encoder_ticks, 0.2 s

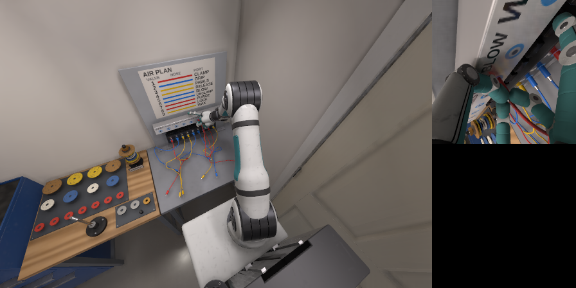R joints 20 43 96 90 36 105, 763 -99 199, 69 37 -62, -71 47 -52, 6, tips 0 -4 126, 89 -29 145, 10 9 132, -10 11 133, -89 -29 145. Torso joints 798. Base. Camera 7 151 880, 58 -29 -76, -45 -89 0
2275,2541,3140,3068,2455,3242,6,0,-4,126,89,-29,145,10,9,132,-10,11,133,-89,-29,145,798,0,0,2048

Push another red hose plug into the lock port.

2271,2548,3122,3064,2452,3252,0,0,-5,127,89,-29,145,3,4,127,-2,3,127,-89,-29,145,798,0,0,2048
